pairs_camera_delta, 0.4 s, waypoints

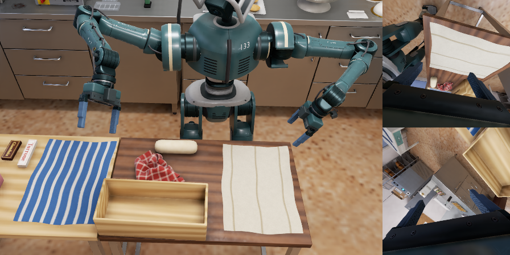R -278 -2 1060, -10 99 -11, 56 15 82, 110. L 394 16 1368, -48 60 64, -3 72 -70, 110. Base. Camera 1171, 1 -70 -72

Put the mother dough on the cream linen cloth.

R: position x=+20 y=+3 z=-13 rotation rx=-15.0 ry=-21.1 rz=+1.3 | L: position x=+0 y=+0 z=+0 | base forward=+0 left=+0 turn_left=+0.0
